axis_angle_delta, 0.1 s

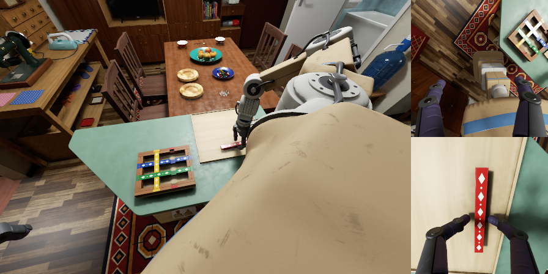R 175 -506 33, 0 0 -100, -75 66 0, 32, tips 0 -25 145, 0 24 146. L 274 134 397, 0 0 -100, 0 -100 0, 126, tips 0 75 146, 0 -74 147. Base. Head -55 52. Camera 59 -64 626, 35 -51 -79, -82 -57 0

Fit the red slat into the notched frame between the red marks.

right position: 0.0 0.0 -0.5; rotation: 0.19 -0.96 0.18 0.2; gripper: 2.4; thumb: 0.0 0.4 0.0; index: 0.0 -0.5 0.0
left position: 0.0 0.0 0.0; rotation: -0.76 -0.65 -0.03 0.1
base: 0.0 0.0 0.0
head: 0.1 0.0
